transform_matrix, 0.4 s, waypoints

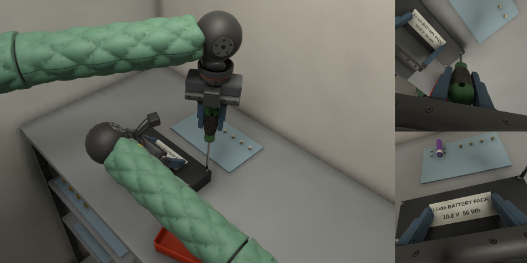R 826 -87 56, 61 -44 -65, -59 -81 0, 100. L 796 -199 198, 0 0 -100, -1 -100 0, 32. Base. Camera 208 -237 698, 74 8 -67, 14 -99 4
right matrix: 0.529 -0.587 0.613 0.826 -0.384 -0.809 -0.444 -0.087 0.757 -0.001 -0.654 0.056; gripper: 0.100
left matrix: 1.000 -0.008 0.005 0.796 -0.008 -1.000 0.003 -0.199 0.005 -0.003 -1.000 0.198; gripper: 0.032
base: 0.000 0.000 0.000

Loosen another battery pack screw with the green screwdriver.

right matrix: 0.533 -0.587 0.610 0.827 -0.387 -0.810 -0.441 -0.087 0.753 -0.001 -0.658 0.051
left matrix: 0.611 -0.791 0.005 0.795 -0.791 -0.611 -0.001 -0.203 0.003 -0.003 -1.000 0.198; gripper: 0.000
